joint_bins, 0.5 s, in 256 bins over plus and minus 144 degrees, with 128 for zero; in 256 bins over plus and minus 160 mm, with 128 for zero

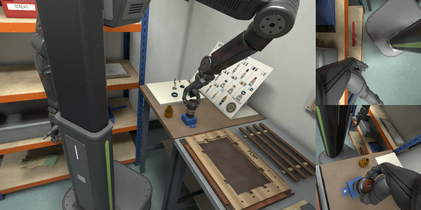R joints 40 79 -101 117 59 -28 -35, 232 -314 899, -5 -30 -95, 16 94 -30, 38, tips 12 13 104, 21 64 105, 5 64 105, -8 34 48, -18 35 43. L joints -25 9 -8 32 10 -25 11, -111 273 625, -81 -5 -58, -56 -18 81, 81, tips 13 10 103, 18 -89 104, 3 -90 105, -11 -90 102, -24 -88 86. Torso joints 926. Base. Camera -521 -512 1375, 75 37 -55, 49 -87 9

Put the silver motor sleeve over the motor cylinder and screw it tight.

110 128 142 133 90 115 209 72 128 128 128 128 128 128 128 128 128 128 129 127 128 128 128 128 128 128 128 128 128 128 255 128 128 128 128 128 128 128 128 128 128 128 128 128 128 128 128 128 128 128
